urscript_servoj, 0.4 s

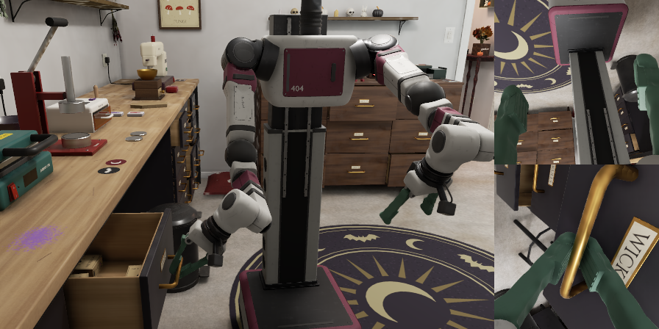R joints 27 6 50 -35 -85 16, 448 -400 55, -7 -67 -74, -7 -74 67, 2. L joints 67 11 17 -158 110 -161, 494 118 192, -45 -9 -89, 24 -97 -3, 100. Torso joints 680. Camera 1283 -344 578, -94 12 -31, 13 99 0
servoj([0.4671, 0.0969, 0.8656, -0.6102, -1.4919, 0.2830]) # right
rq_move(249) # right
servoj([1.1766, 0.1913, 0.2976, -2.7504, 1.9145, -2.8020]) # left
rq_move(0) # left
set_torso([0.680])

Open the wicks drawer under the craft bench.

servoj([0.5293, -0.0650, 0.7903, -0.7154, -1.5516, 0.3929]) # right
rq_move(255) # right
servoj([1.1929, 0.1920, 0.2592, -2.7507, 1.8941, -2.8118]) # left
